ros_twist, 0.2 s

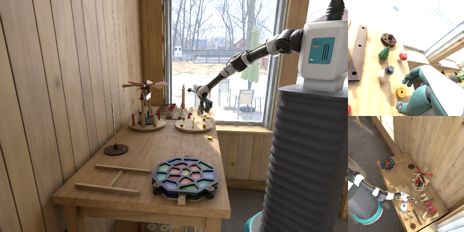R 6 -744 42, 1 0 -100, -99 -16 -1, 43, tips 15 18 124, 23 76 125, 6 76 125, -10 40 66, -22 39 60. Base. Camera 1182 373 489, -59 -75 -29, -79 62 0

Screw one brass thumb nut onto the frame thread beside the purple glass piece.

twist: {linear: {x: -0.005, y: -0.003, z: 0.000}, angular: {x: 0.00, y: 0.00, z: 0.00}}
gripper: {position: 0.044}
thumb: {thumb_x: 0.000, thumb_y: 0.000, thumb_z: 0.000}
index: {index_x: 0.000, index_y: 0.000, index_z: 0.000}
middle: {middle_x: 0.000, middle_y: 0.000, middle_z: 0.000}
ring: {ring_x: 0.000, ring_y: 0.000, ring_z: 0.000}
little: {little_x: 0.000, little_y: 0.000, little_z: 0.000}
cmd_vel: {linear: {x: 0.000, y: 0.000}, angular: {z: 0.00}}
